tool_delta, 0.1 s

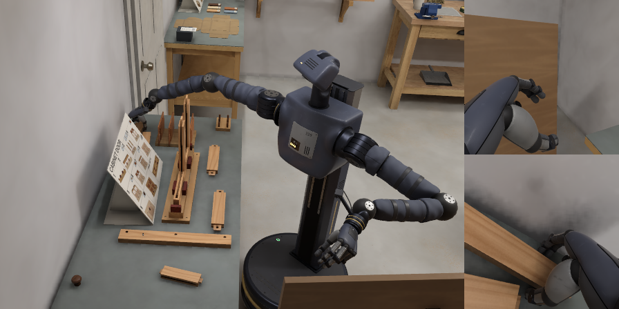R -426 1251 2020, 0 100 0, -99 0 17, 64, tips 15 7 125, 24 86 126, 6 86 125, -10 40 66, -21 39 60. L 315 1026 969, -71 63 -31, 1 45 89, 65, tips 15 -7 124, 23 -86 125, 6 -86 125, -10 -40 66, -21 -39 59. Base. Camera 1268, 3 56 82, 100 -5 0

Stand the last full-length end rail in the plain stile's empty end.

R501500500500500500501t500500500i500500500m500500500r500501500l501499500 L500500500500500500501t500500500i500499500m500499500l500500500 B500500500
